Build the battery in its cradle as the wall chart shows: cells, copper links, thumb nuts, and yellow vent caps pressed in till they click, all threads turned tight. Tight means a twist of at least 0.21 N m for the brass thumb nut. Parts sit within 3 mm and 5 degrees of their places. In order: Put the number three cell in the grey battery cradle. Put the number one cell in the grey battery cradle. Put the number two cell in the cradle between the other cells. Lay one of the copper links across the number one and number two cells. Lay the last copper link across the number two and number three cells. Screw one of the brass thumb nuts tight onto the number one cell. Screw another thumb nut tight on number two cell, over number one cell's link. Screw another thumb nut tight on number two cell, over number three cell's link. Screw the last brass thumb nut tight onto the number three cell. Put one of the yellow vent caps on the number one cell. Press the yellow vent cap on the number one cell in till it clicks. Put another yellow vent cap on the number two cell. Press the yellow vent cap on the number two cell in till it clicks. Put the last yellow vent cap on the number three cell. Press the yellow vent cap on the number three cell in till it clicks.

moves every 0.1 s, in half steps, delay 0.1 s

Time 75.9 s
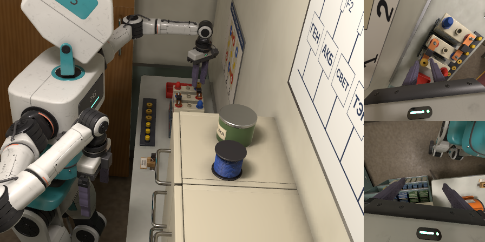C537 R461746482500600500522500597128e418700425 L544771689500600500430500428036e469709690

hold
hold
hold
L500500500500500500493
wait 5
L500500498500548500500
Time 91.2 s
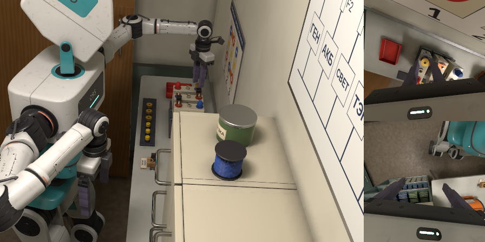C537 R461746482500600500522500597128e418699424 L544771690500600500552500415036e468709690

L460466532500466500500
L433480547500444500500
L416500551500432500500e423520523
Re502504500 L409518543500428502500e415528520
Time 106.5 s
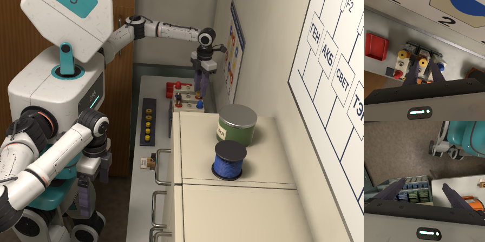C537 R461746482500600500522500597128e418699424 L545771671500600499552499414036e472708689

hold
L499504508502490500500
L499504508502450500500
L499502508502408500500
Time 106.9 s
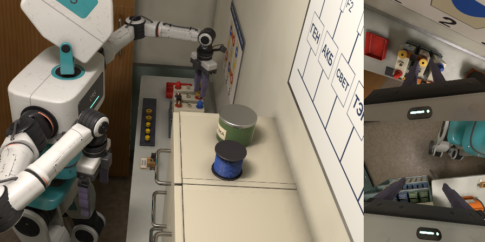C537 R461746482500600500522500597128e418699424 L545771671500600499557499418036e472708689

Re498500500 L497502508502388502500e500494500
L500500502500384500500e500492500
L502496498500386500500
L500498500500388500500
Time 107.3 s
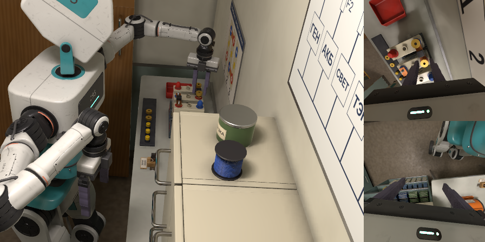C537 R461746482500600500522500597128e418699424 L545771672500600500599500488036e471708689

L500500500502388500500
L500500500500388500500
L500500498500388500500
L500500500500386500500
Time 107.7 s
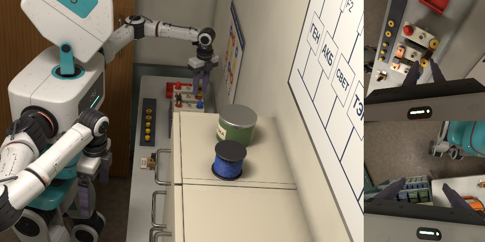C537 R461746482500600500522500597128e418699424 L545771672501600500574500567036e471708689

L500502502500386500500
L500500502500388500500
Re498500500 L498500500500388502500e500494500
L500500498498388500500
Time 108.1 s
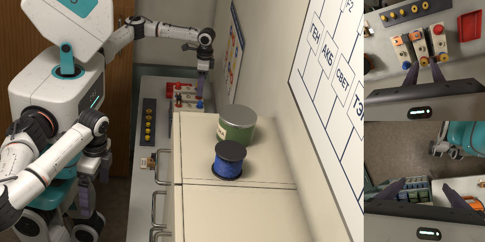C537 R461746482500600500522500597128e418699424 L545771672500600501497499600036e471709689

L500500498500388500500
L500502500500386500500
L500500500500386500500
L498500500498388500500
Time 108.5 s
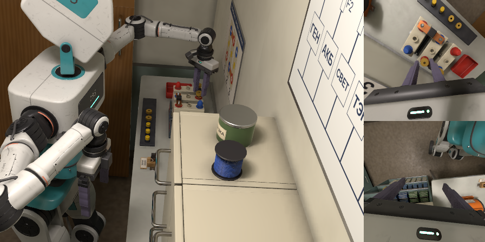C537 R461746482500600500522500597128e418699424 L545771672500600501422500562036e472708689

L500500500498388500500
L500500500500388500500e500496498
Re502506498 L502500500500388500500
L500500500500394500483
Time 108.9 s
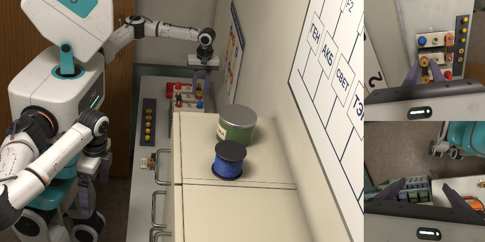C537 R461746482500600500522500597128e418699424 L545771672500600500402500482036e472708689

L500500500500434500500
hold
L500500500500498500500
hold
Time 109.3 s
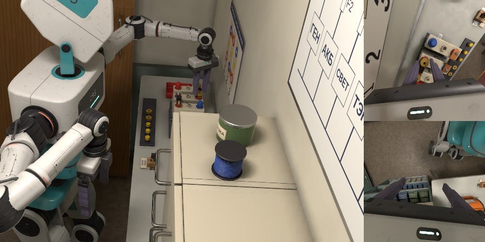C537 R461746482500600500522500597128e418700424 L545771672500600500417500445028e472708689

hold
hold
L500500500500500500493
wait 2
L500500500500548500500
L500502500500598500500
L500502500500614500500
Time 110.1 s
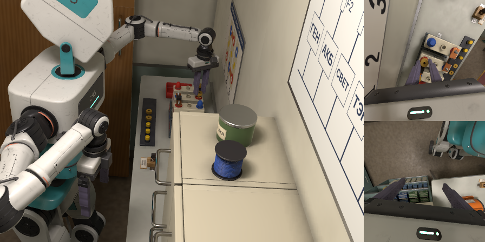C537 R461746482500600500522500597128e418700424 L545771672500600500409500458026e472708689

L500502500500614500500e498496500
L500502500500614500500
L502502500500614500500
L502502500500614500500
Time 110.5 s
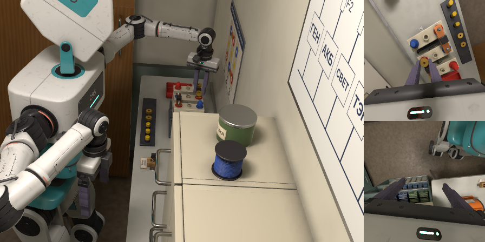C537 R461746482500600500522500597128e418699424 L545771672500600500409500542026e472708689

L502502500500614500500
L502502500500614500500
L502502500500616500500
Re500500502 L502502500500616500500e498494500
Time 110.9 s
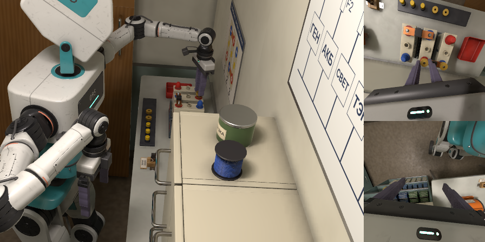C537 R461746482500600500522500597128e418699424 L545771672500600500474500596026e472708689

L502502500498614500500
L502502500498614500500
L502502500500616500500
L502502500500616500500
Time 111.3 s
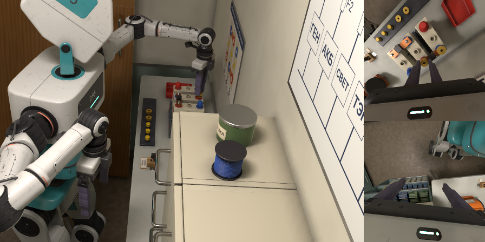C537 R461746482500600500522500597128e418699424 L545771672500600500557500582026e472708689

L502502500500614500500
L500502500500614500500
L500502500500616500500
L500502500500616500500e500496498
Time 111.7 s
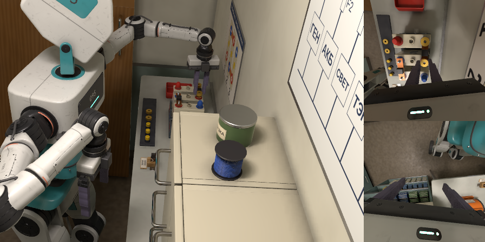C537 R461746482500600500522500597128e418699424 L545771672500600500600500508026e471709689

L500502500500614500500
L500502500500614502500
L500502500500606502510
L500502500500566500500
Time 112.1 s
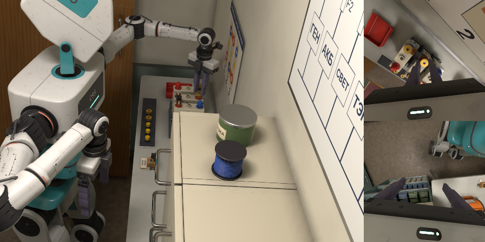C537 R461746482500600500522500597128e418699424 L545771672500600500570500428026e472708689

L500502500500524500500
hold
L500502500500492500500
L500502500500452500500
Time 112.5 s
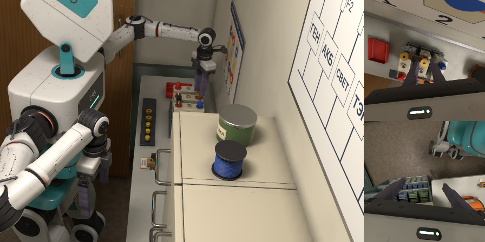C537 R461746482500600500522500597128e418699424 L545771672500600500545501411036e472708689

L500502500498408500500
L498502500498390500500e496496499
L498502500500388500500
L500500500500388500500
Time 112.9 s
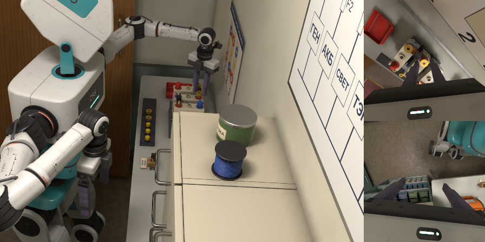C537 R461746482500600500522500597128e418699424 L545771672500600500586500450036e472708689

L500498500500388500500
L500498500500386500500
L500500500500388500500
L500500500500388500500
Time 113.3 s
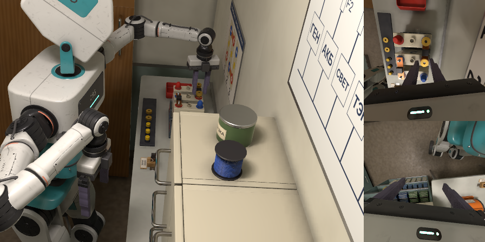C537 R461746482500600500522500597128e418699424 L545771672500600500594500533036e471708689

Re500500502 L500500500500388500500e500494500
L498500502500388500500
L497502504500388500500
L500502502500388500500
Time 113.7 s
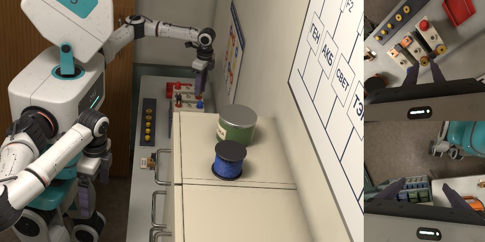C537 R461746482500600500522500597128e418699424 L545771672500600500537500593036e471708689

L500502500500388502500
L498502498498388500500
L498500498498386500500
L498502500500386500500
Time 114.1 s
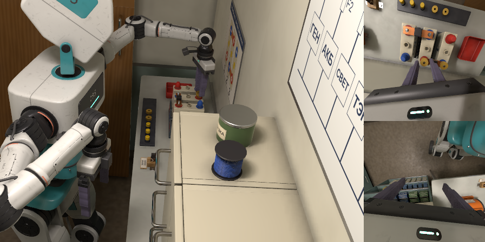C537 R461746482500600500522500597128e418699424 L545771672500600500454500589036e471708689

L502502500500388500500e500496498
Re502506498 L500500500498388500500
L500498500498388500500
L500500500500388500500
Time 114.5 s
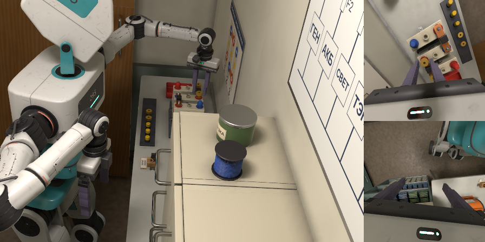C537 R461746482500600500522500597128e418699424 L545771672500600500403500523036e471708689

L502500500500396500483
L500500500500436500500
L500500500500478500500
hold
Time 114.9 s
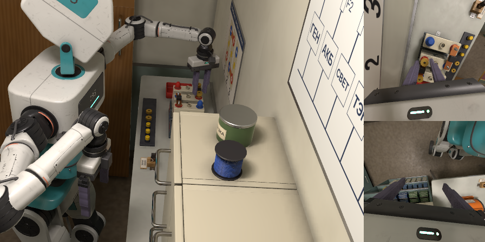C537 R461746482500600500522500597128e418700424 L545771672500600500411500454036e472709689

hold
hold
hold
hold
L500500500500550500500e498494500
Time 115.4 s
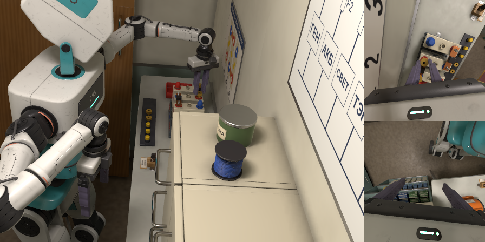C537 R461746482500600500522500597128e418700424 L545771672500600500412500453026e472709689

L500500500500600500500
L500500500500614500500
L500500500500616500500
L500500500500616500500
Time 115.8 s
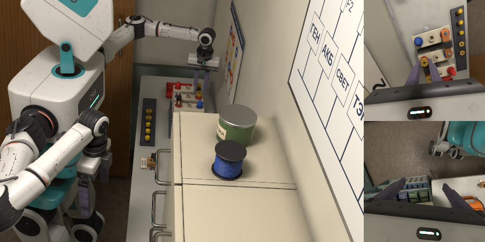C537 R461746482500600500522500597128e418699424 L545771672500600500402500521026e472708689

L500500500500616500500
L500500500500618500500
L500500502500618500500
Re500500502 L500502502500616500500e498494502
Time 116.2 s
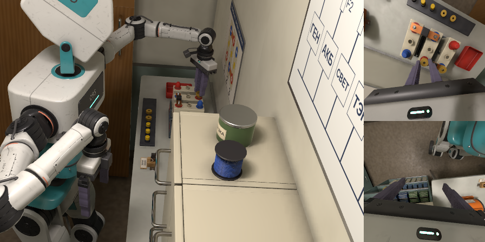C537 R461746482500600500522500597128e418699424 L545771672500600500455500589026e472708689

L500502502500616500500
L500502502500616500500
L500502502500616500500
L500502502500618500500
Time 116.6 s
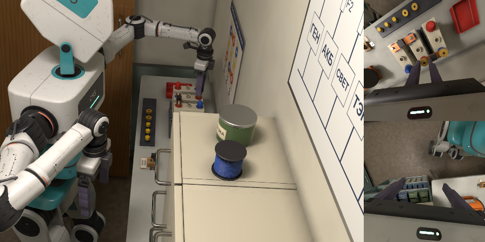C537 R461746482500600500522500597128e418699424 L545771672500600500541500591026e472708689

L499502504500618500500
L499502504500616500500
L499502504500616500500
Re500502500 L500502502500616500500e500494500
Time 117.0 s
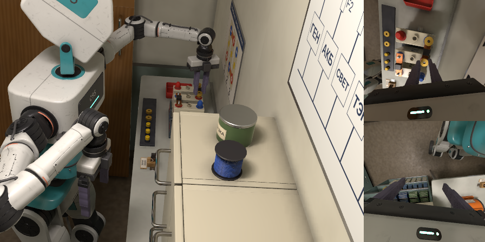C537 R461746482500600500522500597128e418699424 L545771672500600500597500525026e471709689

L502502502500616500500
L502502502502616500500
L502502502502616500500
L502502502500618500500
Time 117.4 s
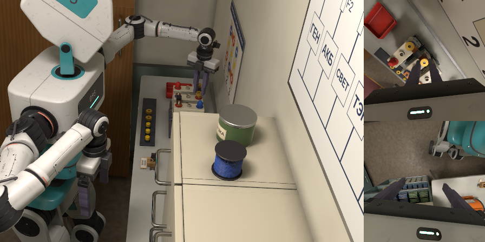C537 R461746482500600500522500597128e418700424 L544771672500600500580500441026e471708689

L502502502500610500500
L501504504500568498500
L501504504500524498500
hold
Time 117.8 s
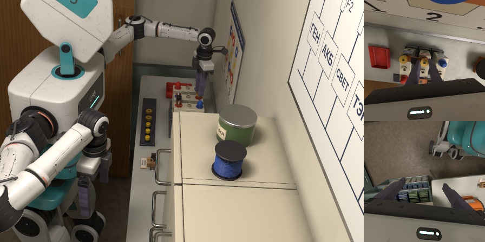C537 R461746482500600500522500597128e418699424 L545771672500600500530500405026e472708689

hold
L500502500500500500500
hold
hold
hold
L500500500
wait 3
L500500500500500500510
hold
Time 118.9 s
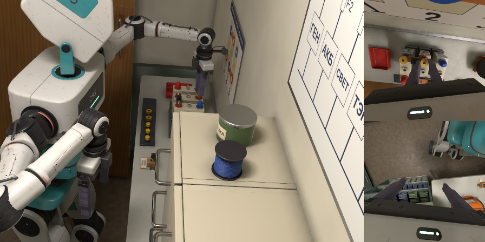C537 R461746482500600500522500597128e418699424 L545771672500600500530500405026e471708689

hold
hold
hold
L498492502500498500500
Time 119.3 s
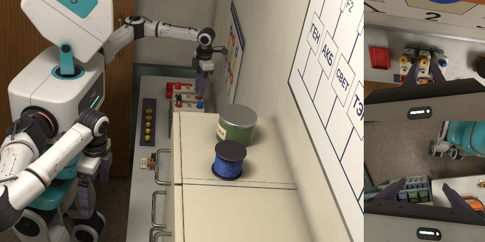C537 R461746482500600500522500597128e418699424 L545771672500600500530500405036e471708689

L491478505500494500503
L468470511500480500500
L438474518500458500500
L417482522500442500500
